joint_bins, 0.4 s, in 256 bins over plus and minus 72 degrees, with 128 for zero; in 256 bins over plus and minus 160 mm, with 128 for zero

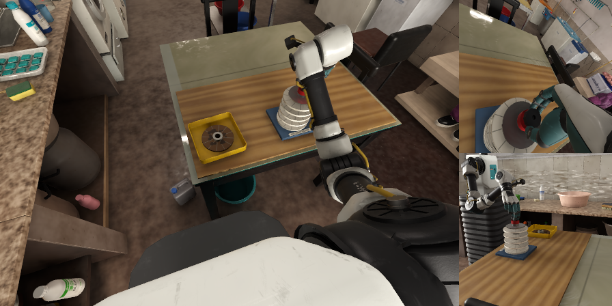R joints 28 31 100 8 -97 39, 512 -458 212, 0 1 -100, 74 -67 0, 28, tips 14 25 124, 23 68 125, 6 67 125, -9 41 59, -21 40 53. Torso joints 365. Base. Camera 69 -27 670, 48 -16 -86, -31 -95 0

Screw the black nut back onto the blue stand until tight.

148 110 96 83 108 174 36 128 129 128 128 128 128 128 129 129 127 128 127 128 129 127 128 128 128 128
